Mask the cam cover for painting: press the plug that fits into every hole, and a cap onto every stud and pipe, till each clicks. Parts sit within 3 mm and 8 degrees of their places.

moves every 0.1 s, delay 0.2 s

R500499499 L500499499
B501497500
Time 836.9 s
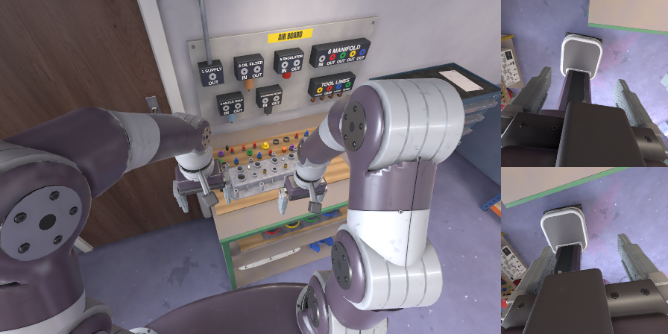C549 R533652343500600501597500524094e536540300 L472628332500600500597500522094e453536274

B505491501
B509481502
L502500501 B514471504
B518463505
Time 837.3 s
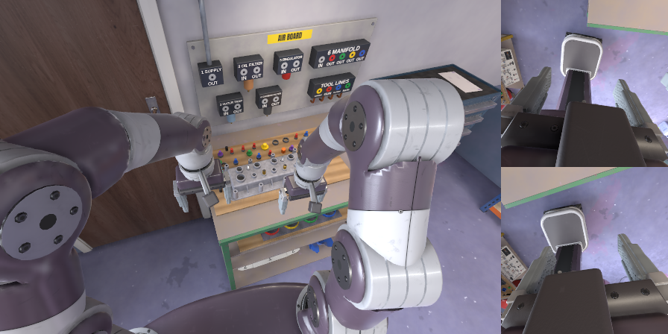C549 R534651344500600501597500524094e537540301 L473628332500600501597500522094e454536274

B522455505
B525449505
B528443506
B530440507
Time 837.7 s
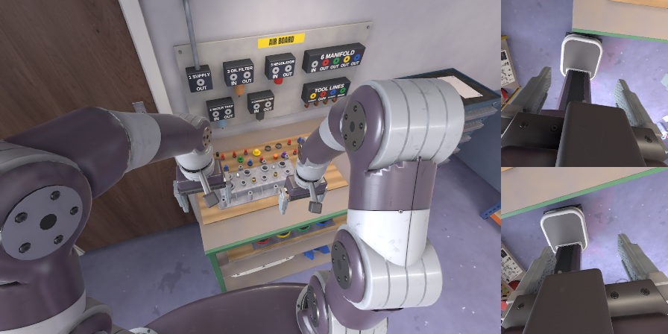C549 R533652344500600501597500524094e537540301 L472628332500600500597500522094e454536274

B531437508
B531436508
B530438507
B529441507
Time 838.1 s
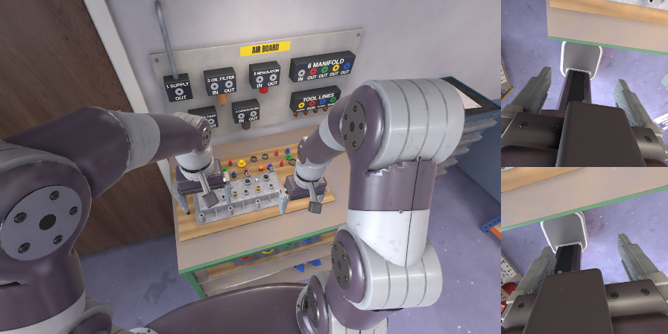C549 R533652344500600501597500524094e537540301 L472628332500600500597500522094e454536274

B528445506
B525450506
B522456505
B518463504
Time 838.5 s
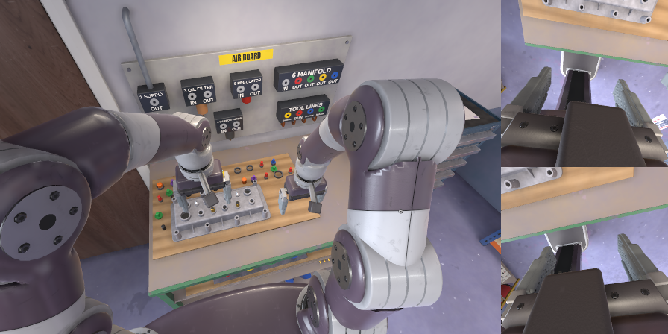C549 R533652343500600501597500524094e533540298 L472628331500600500597500522094e450536271

B514472503
B508482502
B504491501
hold
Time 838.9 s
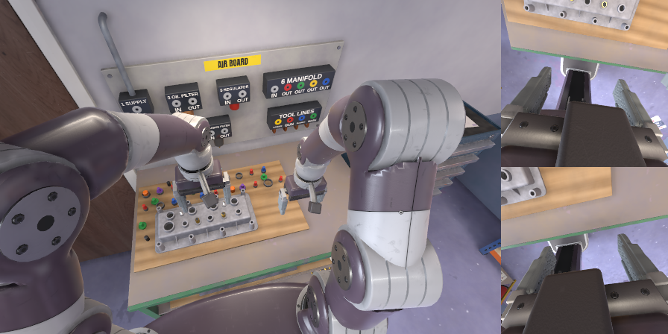C549 R532652343499600500597500524094e534539298 L471628331500600500597500522094e451536272

hold
hold
hold
R501500500
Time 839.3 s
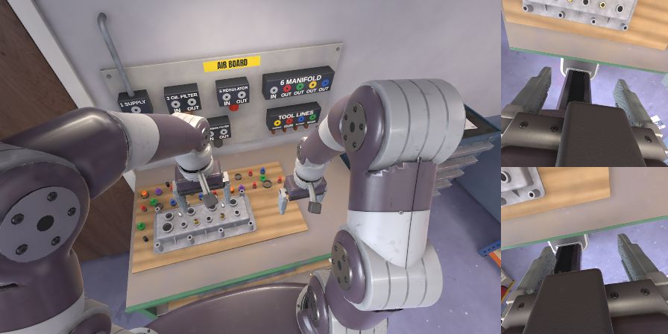C549 R533652344500600501597500524094e536539300 L472628331500600500597500522094e454536274

hold
hold
hold
L495506506501500500460
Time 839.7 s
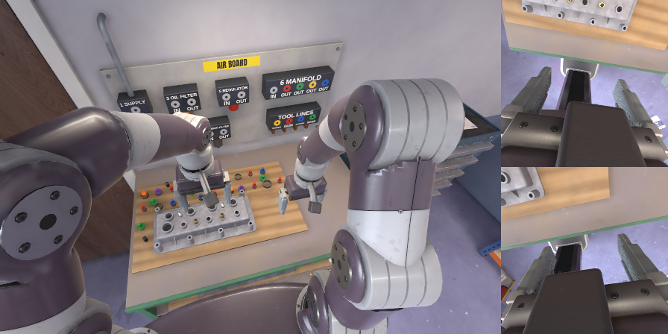C549 R533652343500600501597500524094e536540300 L472628331500600500597500522094e453536274

L491514515502501500460
L485523526503500500460
L481530533503500500471
L479533537504500500500
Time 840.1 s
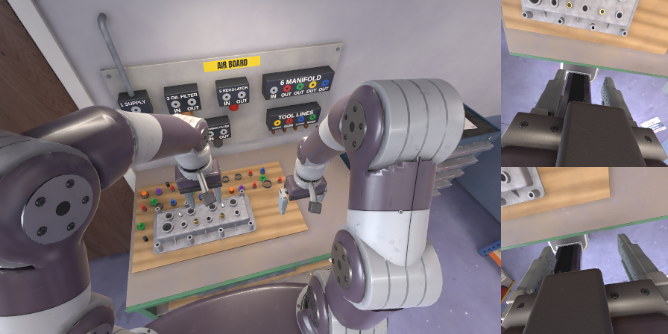C549 R533652344500600501597500524094e536540300 L470631335500600501598500522056e453537277

L478534537504500500500
L478534537504500501500
L479534537505501501500
L479534537505502501500
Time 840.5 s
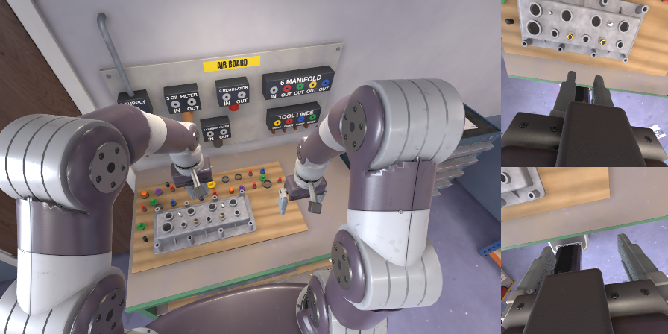C549 R533652343500600501597500524094e536540300 L462644349500600505598499522027e452545291

L479535537505502501500
L479535536504502501500
L479535536504503501500
L479535535505503501500
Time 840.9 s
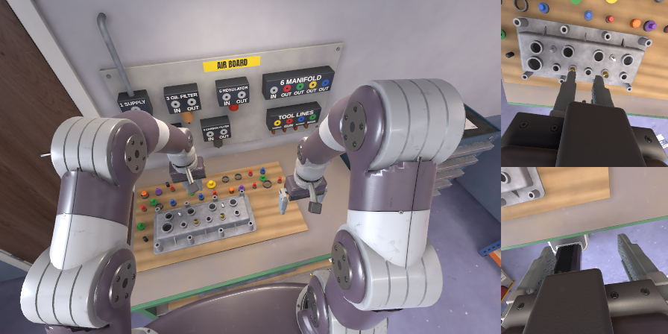C549 R533652343500600501597500524094e536540300 L454659365499600510598499520027e450557306

L479537535505504501500
L481537534504504501500
L481539533504504501500
L483540530505505501500
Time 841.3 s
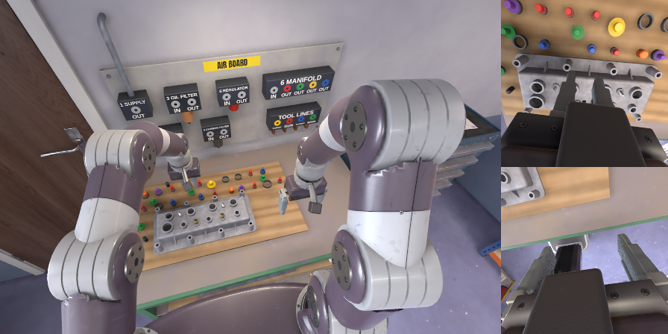C549 R533652343500600501597500524094e536539300 L445675380499599514599499516027e445572318

L485538525505505501500
L491531516504505501500
L496521507
L499510502502502501500
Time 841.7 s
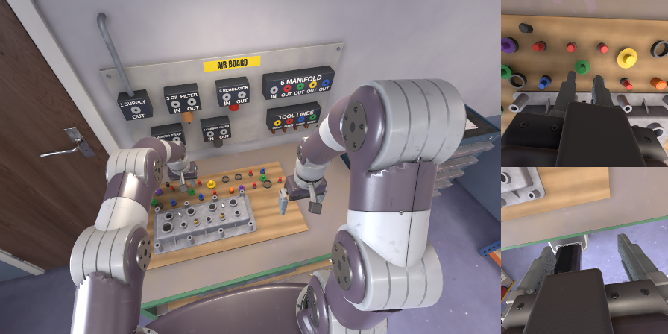C549 R533652343500600501597500524094e536539299 L438693393499598519600499508027e441591326

hold
L500500499
hold
hold
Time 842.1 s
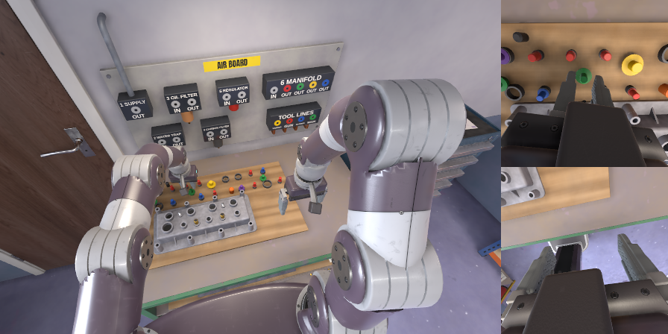C549 R533652343500600501597500524094e536539300 L437697394499598521600500505027e441597328

hold
L500498498
hold
hold
hold
